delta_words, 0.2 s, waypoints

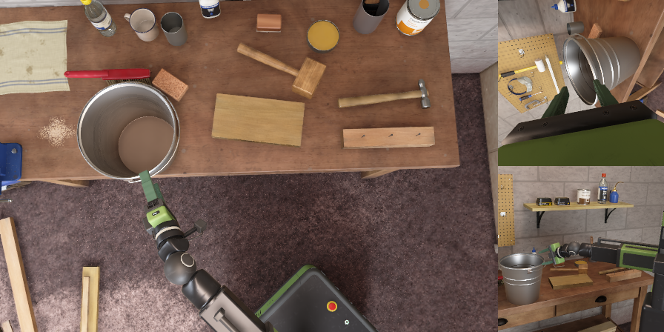R -264 1087 94, -40 44 80, 17 90 -41, 57. Camera 1406, 0 99 13, 100 1 0

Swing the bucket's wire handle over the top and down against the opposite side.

R down 28 away 1
